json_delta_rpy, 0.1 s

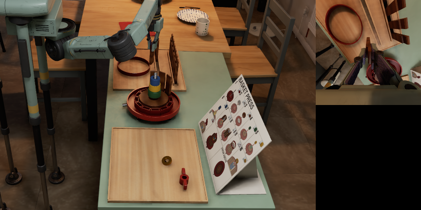R 636 124 193, 1 1 -100, 92 -39 1, 11. Base. Camera 525 -1712 1187, 7 80 -59, 100 -4 7

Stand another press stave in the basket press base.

{"arm": {"position": {"x": -9.6, "y": -26.5, "z": -0.1}, "rotation": {"roll": 0.1, "pitch": 0.0, "yaw": -5.2}, "grip": 0.00}}
